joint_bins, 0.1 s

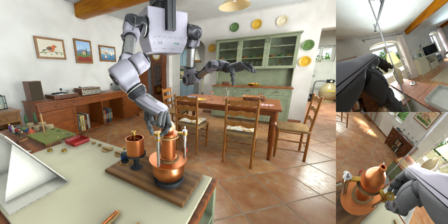R joints 30 18 70 47 -82 -59, 586 -329 263, -1 0 -100, 59 81 -1, 19, tips 13 28 124, 22 63 125, 5 62 125, -11 40 61, -27 38 55. L joints -20 6 135 11 -35 12, 457 248 426, 66 -26 -71, -75 -13 -65, 96, tips 15 12 123, 26 -105 124, 5 -106 125, -16 -106 122, -40 -102 103. Torso joints 706. Base. Camera 1072 -551 467, -85 46 -25, 48 88 -1

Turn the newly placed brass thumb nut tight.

117 120 142 96 142 177 13 128 128 128 128 128 128 128 128 128 128 128 128 128 128 127 128 128 128 128 128 128 255 128 128 128 128 128 128 128 128 128 128 128 128 128 128 128 128 128 128 128
